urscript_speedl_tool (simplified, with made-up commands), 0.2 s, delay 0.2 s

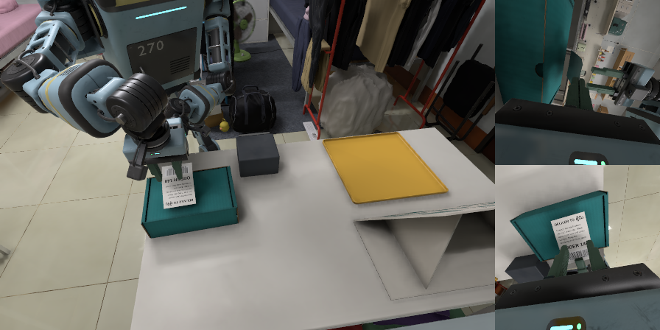R -190 422 381, -4 99 14, -99 -2 -16, 34. L -193 461 448, 18 9 -98, 2 -100 -9, 0. Base. Camera 586, -2 72 69, 100 3 0

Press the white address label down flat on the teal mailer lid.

right: speedl(in_tool([0.084, -0.018, 0.060, 0.00, 0.00, -0.07]), a=5)
right: rq_move(176)
left: speedl(in_tool([0.005, -0.088, 0.001, 0.00, -0.04, 0.01]), a=5)
left: rq_move(255)
set_base([0.000, 0.000, 0.00])
